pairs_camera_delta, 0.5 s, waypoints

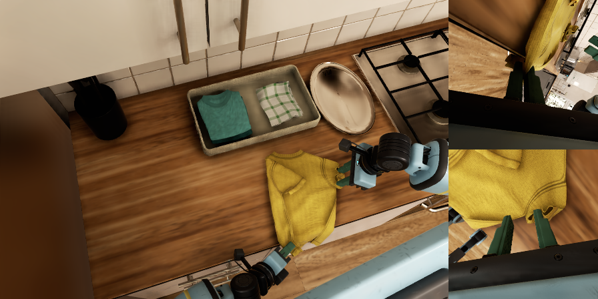R 339 78 1000, -28 35 90, 23 -88 41, 31. L 186 282 997, 64 -33 69, 36 -67 -65, 5. Base. Camera 1944, 1 -42 -91

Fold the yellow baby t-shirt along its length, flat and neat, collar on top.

R: position x=-15 y=+9 z=-6 rotation rx=-0.8 ry=+3.9 rz=-1.3 | L: position x=+0 y=+0 z=+0 rotation rx=-0.3 ry=-0.3 rz=+0.0 grip=-2
